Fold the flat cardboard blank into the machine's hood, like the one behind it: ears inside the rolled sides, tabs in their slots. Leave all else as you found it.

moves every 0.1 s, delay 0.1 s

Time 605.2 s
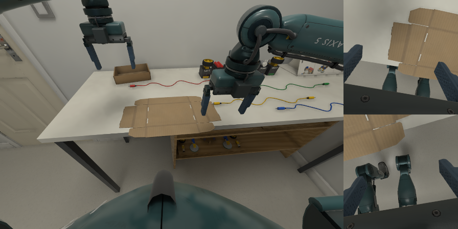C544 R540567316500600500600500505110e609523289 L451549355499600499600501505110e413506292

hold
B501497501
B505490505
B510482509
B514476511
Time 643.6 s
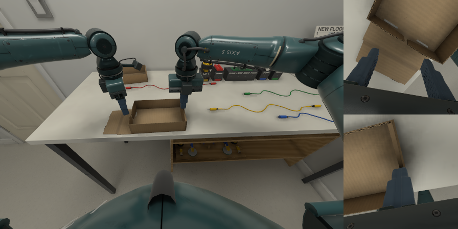C544 R512580340500600500600500506000e580526308 L455579336501600499542499409065e397520289

R500510500 L486501499500481499500
R500509500 L487502499499481500500
R501510500 L487504499499482500500
R501511500 L487506500499482499500
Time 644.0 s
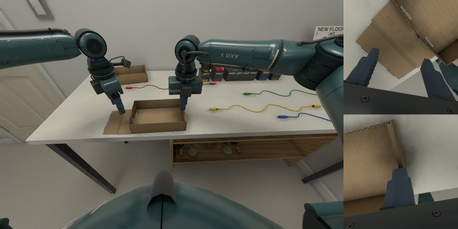C544 R512582340499600501600501506000e580527308 L449579336501600499566499425065e393520286

L487507500499482499500e493500493
L489508501499481500500
L490509501500481500500
L491511501500482500500
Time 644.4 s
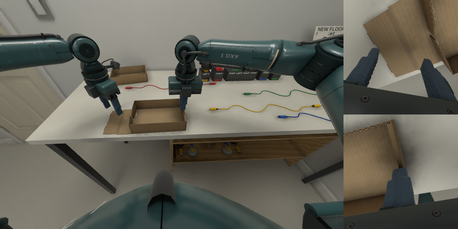C544 R512582340499600501600501506000e580527308 L444582336502600499584498446065e390520283

L492512500499482499500
L493512500499482499500
L494513501500481500500
L496514501500481500500
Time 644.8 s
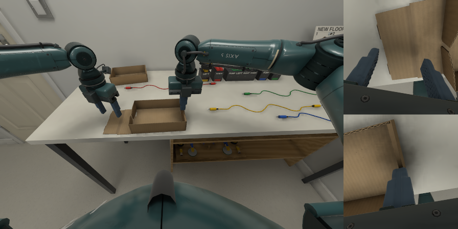C544 R512582340499600501600501506000e580527308 L440587335503600500596497472065e387523282

L498514501499482499500e499500499
L499512501499482499500
L500509501500483500500
L500510501500489500500
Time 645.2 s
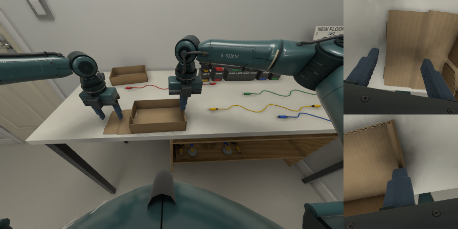C544 R512582340499600501600501506000e580527308 L439593335504600500600496499065e387524281

L500512501
L500511501
L500508501
L500504501
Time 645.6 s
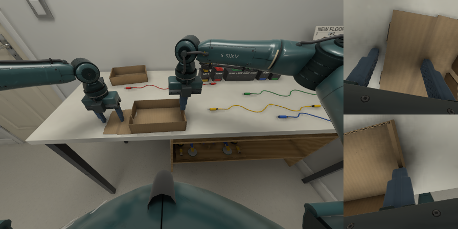C544 R512582340499600501600501506000e580527308 L439597335504600500600496506065e387525282

L500504501
hold
hold
L503503500
L507502500
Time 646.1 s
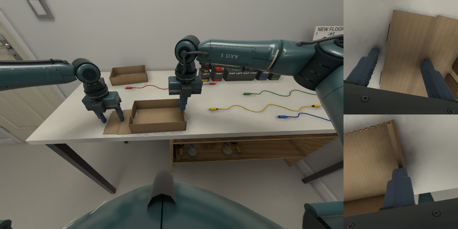C544 R512582340499600501600501506000e580527309 L439597335503600500600497506065e387525282

L511502500
L512502501
L508499501
L505495501500500498500
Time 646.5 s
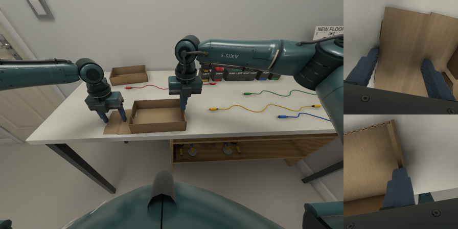C544 R512582340499600501600500506000e580527309 L442597335503600500600497506065e388525284

L501495501
L497498500
L497504500
L500507501
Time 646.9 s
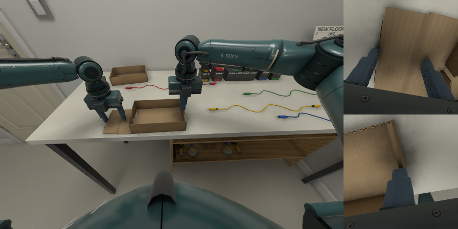C544 R512582340499600501600500506000e580527308 L441595335503600500600497506065e387525283

L504505502
L507501502
L507496501
L506490501
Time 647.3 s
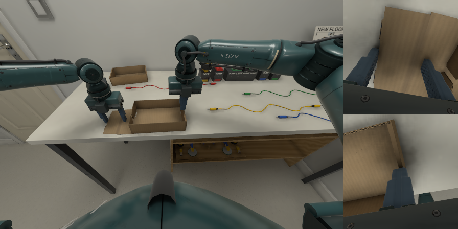C544 R512582340500600501600500506000e580527309 L442597335503600500600497507066e388526283

L507485501e503491500
L509482501
L511481501
L513480502
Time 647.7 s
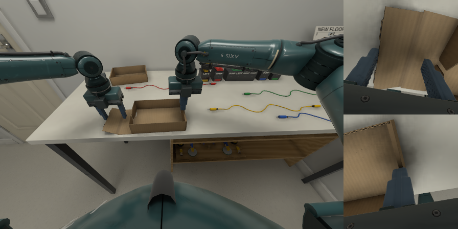C544 R512582340500600501600500506000e580527309 L443591335503600500600497507065e389522283

L517479502
L520479502
L524479502
L527480503
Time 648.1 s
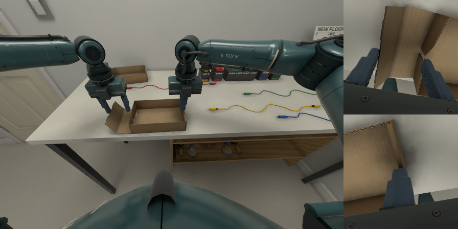C544 R512582340500600501600500506000e580527308 L450582336504600501600496506065e392519285

L531482503e522487512
L529485503e521487510
L504489501
L475492499500500499460
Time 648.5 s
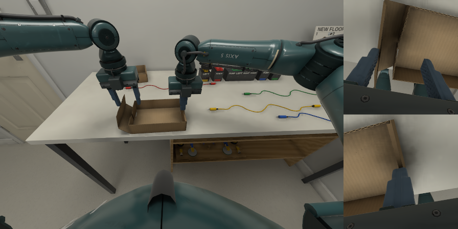C544 R512582340499600501600501506000e580527308 L462574336504600501600496506065e401514290

R501511500499500499500 L455499499500500497460
L449506498500500495460
L450513497500500495462e467515472
L455518498
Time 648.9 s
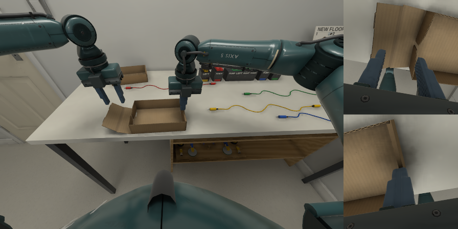C544 R512582340500600501600500506000e580527309 L446573335508600501599492506041e389517281

L465526499
L477534500
L488535500
L496531501
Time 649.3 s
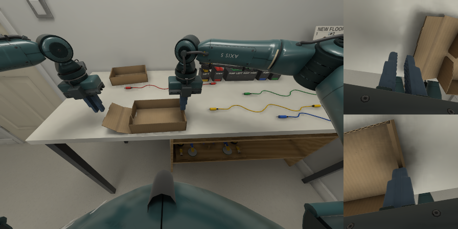C544 R512582340500600501600500506000e580527309 L431583334510599501599490506012e381524274

L499519501
L500507501
hold
hold
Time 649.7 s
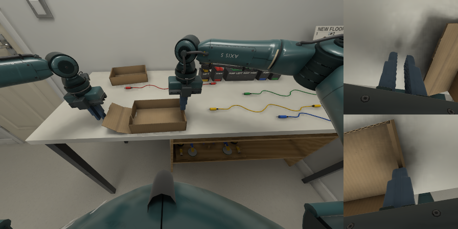C544 R512582340500600501600500506000e580527308 L430592334510599501599490506012e380527274

L506493502500500497508
L512485502500500496523e502491500
L516477502
L519472502500500499524
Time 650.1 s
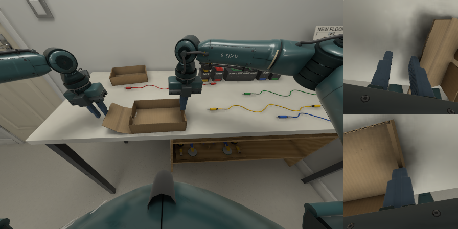C544 R512582340500600501600500506000e580527309 L433587335514599501599486506030e380526274

L522474502
L526480503
L532487503499500498500
L536492504500500496500
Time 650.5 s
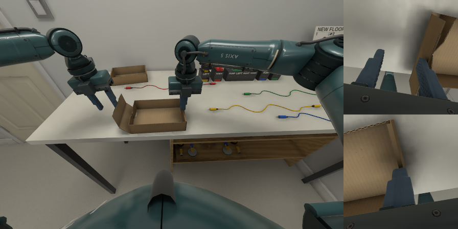C544 R512582340500600501600500506000e580527309 L443577335514599501599486506049e385521278

L533498503
L527503503e514495512
L522509503e513497511
L519514503e511501511
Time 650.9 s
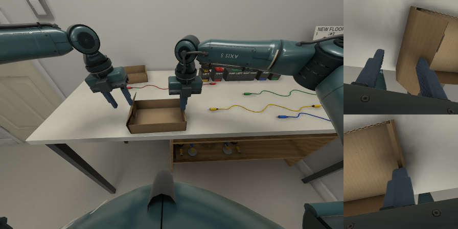C544 R512582340500600501600500506000e580527309 L457576336517598501598483506050e391519284

L514519502
L510521501499500501495
L506521501499500505500
L503520501499500509487
